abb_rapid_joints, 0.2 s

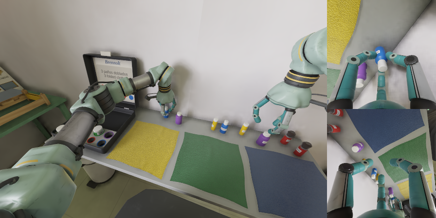R joints 104 35 -81 87 153 -137 -15, 528 -201 180, 0 0 -100, -52 85 0, 45, tips 0 -31 147, 27 15 147, -27 15 147. L joints 88 29 -79 72 -139 112 67, 645 211 48, 18 1 -98, 47 88 9, 24, tips 0 20 146, 18 -10 146, -18 -10 146. Torso joints 244. Base. Head 20 36. Camera 109 30 475, 76 28 -59, 34 -94 0
T_ROB_R: MoveAbsJ [103.8,34.7,-80.6,87.0,152.6,-136.9,-15.0], vmax, fine, tool0;
T_ROB_R: g_MoveTo 45.0;
T_ROB_R: Set_thumb [0.0,-30.5,146.7];
T_ROB_R: Set_index [26.6,14.9,146.5];
T_ROB_R: Set_middle [-26.6,14.9,146.5];
T_ROB_L: MoveAbsJ [87.7,29.4,-78.6,72.0,-139.0,111.6,66.6], vmax, fine, tool0;
T_ROB_L: g_MoveTo 24.4;
T_ROB_L: Set_thumb [0.0,19.6,146.1];
T_ROB_L: Set_index [18.0,-10.3,146.5];
T_ROB_L: Set_middle [-17.6,-10.0,146.3];
Set_torso [244.4];
Set_base [0.0,0.0,0.0];
Set_head [20.0,36.1];

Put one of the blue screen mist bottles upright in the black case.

T_ROB_R: Set_thumb [0.0,-30.5,146.3];
T_ROB_R: Set_index [26.9,15.1,146.6];
T_ROB_R: Set_middle [-26.9,15.2,146.6];
T_ROB_L: MoveAbsJ [88.4,29.5,-78.7,72.2,-138.8,112.2,66.5], vmax, fine, tool0;
T_ROB_L: g_MoveTo 9.8;
T_ROB_L: Set_thumb [0.0,8.9,141.4];
T_ROB_L: Set_index [4.6,-2.7,139.6];
T_ROB_L: Set_middle [-4.1,-1.6,139.3];
